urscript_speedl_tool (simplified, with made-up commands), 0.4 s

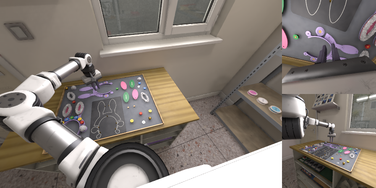R -316 514 503, 0 100 -1, -69 -1 -72, 16. Base. Camera 598, 0 75 66, 100 0 0

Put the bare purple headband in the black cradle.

speedl(in_tool([-0.024, 0.009, 0.011, 0.01, -0.01, -0.20]), a=5)
rq_move(218)
set_base([0.000, 0.000, 0.000])
